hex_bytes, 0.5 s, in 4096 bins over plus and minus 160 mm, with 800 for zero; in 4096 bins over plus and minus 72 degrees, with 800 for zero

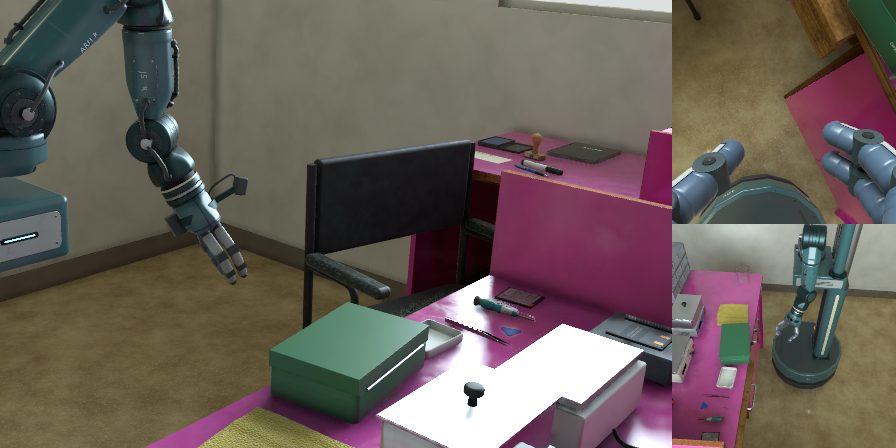R -134 471 1207, 48 87 2, 42 -21 -88, 44, tips 0 -30 122, 10 28 123, -10 28 123. Camera 571, 2 31 95, 100 -5 0

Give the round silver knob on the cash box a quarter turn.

84DA41A5A59C9A9AAC940800800800800800800800800800
